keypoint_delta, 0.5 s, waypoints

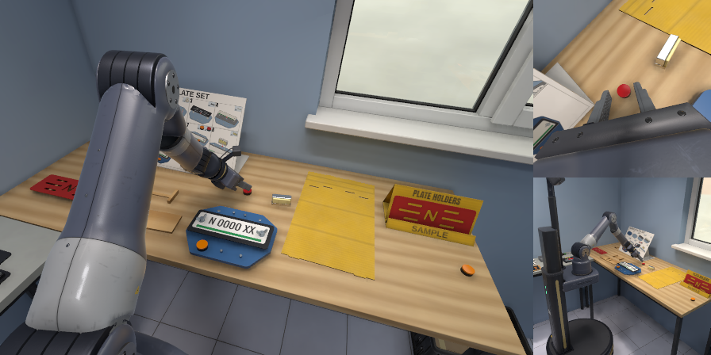R -49 572 724, 54 70 46, 64 1 -77, 43. Base. Camera 1426, 3 60 80, 100 -5 0

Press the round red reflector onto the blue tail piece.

R513527512501499499501500499 B500500500
